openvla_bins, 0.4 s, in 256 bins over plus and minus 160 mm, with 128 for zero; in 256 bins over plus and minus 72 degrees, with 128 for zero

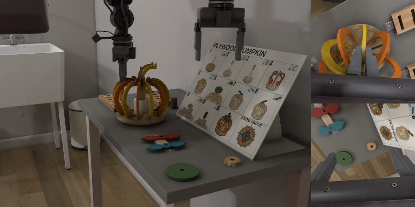R 162 -124 885, -1 96 28, 100 -1 6, 95. L -112 -80 1174, 0 96 28, 9 -27 96, 5. Base. Camera 1146, 0 -96 -28

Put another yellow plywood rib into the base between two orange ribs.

128 128 128 128 128 128 219 128 131 129 128 128 128 1 128 128 128
